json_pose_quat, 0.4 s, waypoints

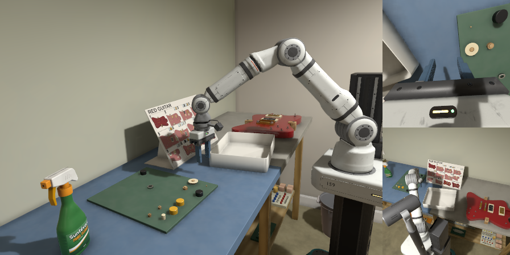R 430 -465 94, -1 0 -100, 100 4 -1, 48. Base. Camera 1204 181 501, -71 -65 -26, -66 75 -5
{"arm": {"position": [0.430, -0.465, 0.094], "rotation": [0.003, -0.692, -0.722, 0.002], "gripper": 0.048}, "base": [0.000, 0.000, 0.000]}

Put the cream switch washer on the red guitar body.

{"arm": {"position": [0.508, -0.461, 0.059], "rotation": [0.000, -0.674, -0.738, -0.001]}}
